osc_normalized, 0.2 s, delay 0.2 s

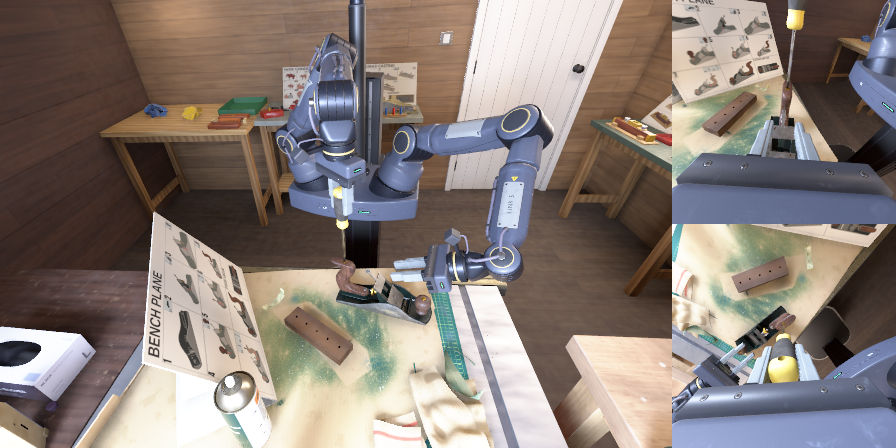R 480 60 294, 0 1 -100, -62 -78 -1, 32. L 499 197 136, -10 -92 -37, -99 10 0, 30. Base. Camera 1038 204 670, -77 -22 -59, -24 97 -5

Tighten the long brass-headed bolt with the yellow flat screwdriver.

[0.003, 0.002, 0.000, 0.002, 0.007, -0.662, 0.99, 0.000, 0.000, 0.000, 0.000, 0.000, 0.000, 0.45, 0.000, 0.000, 0.000]
